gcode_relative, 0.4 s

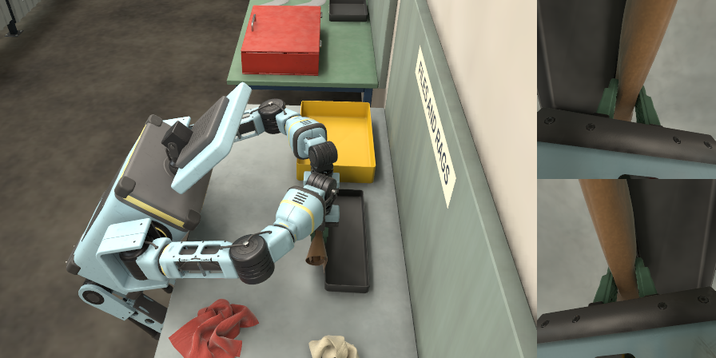R 563 -57 74, 1 -1 -100, 100 0 1, 25. L 564 96 71, 0 0 -100, -100 0 0, 25. Base. Camera 546 -1173 1276, -9 75 -65, 100 10 -3

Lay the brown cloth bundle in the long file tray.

T1 G91 G1 X0.0 Y0.0 Z0.0 A0.0 B0.0 C0.0 S20.3
T2 G91 G1 X0.0 Y0.0 Z0.0 A0.0 B0.0 C0.0 S21.0
M100 (base) 6.6 0.0 0.0
